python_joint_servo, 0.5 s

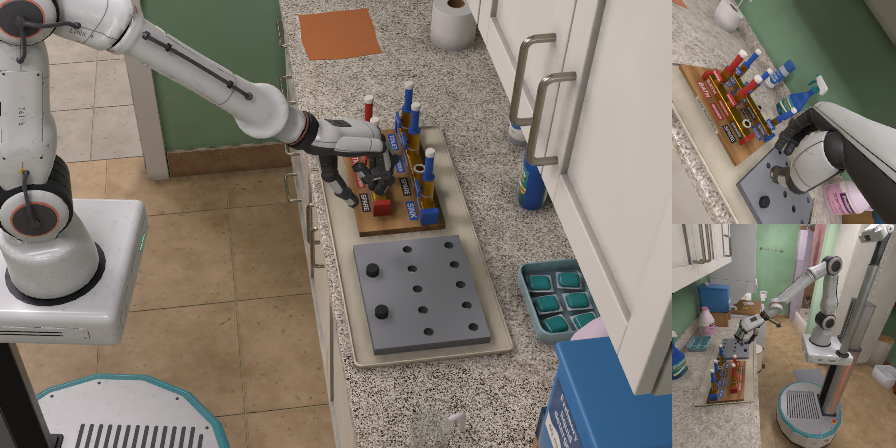R joints -17 3 131 -22 -3 3, 592 171 151, 27 -12 -95, 82 55 17, 30, tips 21 41 177, 33 92 178, 9 92 178, -14 57 94, -30 56 84. Torso joints 580. Camera 586 -1113 1352, -2 71 -71, 100 3 0
arm.servo_j([-0.293, 0.053, 2.289, -0.382, -0.059, 0.058])
arm.gripper.move(0.030)
arm.move_thumb(0.021, 0.041, 0.177)
arm.move_index(0.033, 0.092, 0.178)
arm.move_middle(0.009, 0.092, 0.178)
arm.move_ring(-0.014, 0.057, 0.094)
arm.move_little(-0.030, 0.056, 0.084)
torso.move(0.580)

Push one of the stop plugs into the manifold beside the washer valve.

arm.servo_j([-0.193, 0.094, 2.255, -0.322, 0.024, 0.118])
